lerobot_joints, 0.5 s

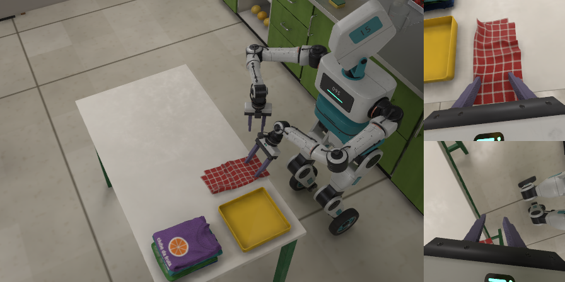R joints 78 48 -78 112 84 -96 8, 421 -201 871, 0 0 -100, -82 57 0, 50. L joints 78 7 -95 88 45 -78 -96, 551 -41 818, 54 -4 -84, -6 -100 0, 80. Torso joints 318. Base. Camera 1376 947 2557, -33 -55 -77, -85 52 -1
{"right_j1.pos": 78.4, "right_j2.pos": 48.0, "right_j3.pos": -78.3, "right_j4.pos": 111.9, "right_j5.pos": 84.1, "right_j6.pos": -95.7, "right_j7.pos": 7.9, "right_grip.pos": 39, "left_j1.pos": 77.7, "left_j2.pos": 7.1, "left_j3.pos": -94.9, "left_j4.pos": 87.9, "left_j5.pos": 45.4, "left_j6.pos": -78.0, "left_j7.pos": -96.1, "left_grip.pos": 63, "t1.pos": 317.8, "forward.pos": 0.0, "left.pos": 0.0, "turn_left.pos": 0.0}

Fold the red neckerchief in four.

{"right_j1.pos": 78.5, "right_j2.pos": 47.9, "right_j3.pos": -78.3, "right_j4.pos": 111.8, "right_j5.pos": 84.2, "right_j6.pos": -95.7, "right_j7.pos": 7.8, "right_grip.pos": 39, "left_j1.pos": 77.3, "left_j2.pos": 7.6, "left_j3.pos": -94.8, "left_j4.pos": 89.3, "left_j5.pos": 47.1, "left_j6.pos": -78.9, "left_j7.pos": -95.6, "left_grip.pos": 63, "t1.pos": 317.2, "forward.pos": 0.1, "left.pos": 0.0, "turn_left.pos": 0.0}
